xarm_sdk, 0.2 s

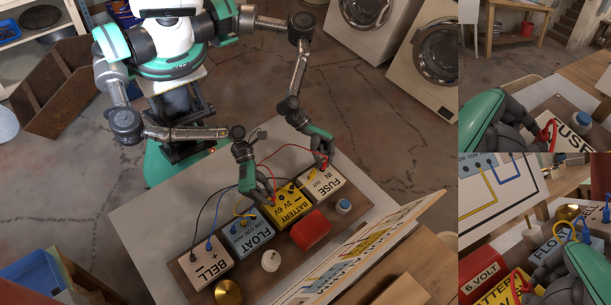R 727 15 80, 64 45 -62, 58 -81 2, 0, tips 16 37 124, 16 58 125, 7 46 63, -11 43 55, -22 42 51. L 706 237 79, 71 -32 -63, -41 -91 1, 0, tips 17 -36 124, 16 -57 125, 6 -45 62, -10 -43 56, -22 -42 50. Base. Camera 1037 -317 982, -48 28 -83, 50 87 1
right.set_servo_cartesian([727.4, 15.4, 80.5, 178.1, -51.6, 37.1])
right.set_gripper_position(1)
right.move_thumb(16.1, 36.6, 124.2)
right.move_index(16.3, 57.7, 125.4)
right.move_middle(6.9, 45.7, 62.7)
right.move_ring(-10.5, 43.5, 55.5)
right.move_little(-21.9, 41.9, 50.9)
left.set_servo_cartesian([706.2, 236.9, 78.7, 179.5, -51.2, -23.5])
left.set_gripper_position(4)
left.move_thumb(16.5, -35.7, 123.9)
left.move_index(16.0, -56.9, 125.2)
left.move_middle(6.3, -45.4, 62.1)
left.move_ring(-10.0, -43.3, 55.6)
left.move_little(-21.8, -41.9, 50.4)
base.move(0.0, 0.0, 0.0)

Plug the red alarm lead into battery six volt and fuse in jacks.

right.set_servo_cartesian([729.3, 17.5, 71.1, 178.3, -51.4, 37.0])
right.set_gripper_position(0)
right.move_thumb(19.5, 68.9, 108.2)
right.move_index(22.3, 25.7, 108.5)
right.move_middle(6.9, 45.7, 62.8)
right.move_ring(-10.7, 43.6, 55.0)
right.move_little(-21.8, 41.8, 50.7)
left.set_servo_cartesian([707.6, 235.1, 69.3, 179.1, -50.9, -23.4])
left.set_gripper_position(0)
left.move_thumb(20.5, -67.0, 109.0)
left.move_index(22.8, -26.0, 108.4)
left.move_middle(6.3, -45.2, 62.9)
left.move_ring(-10.1, -42.8, 55.7)
left.move_little(-21.1, -41.1, 51.1)
base.move(-0.2, -0.1, 0.0)
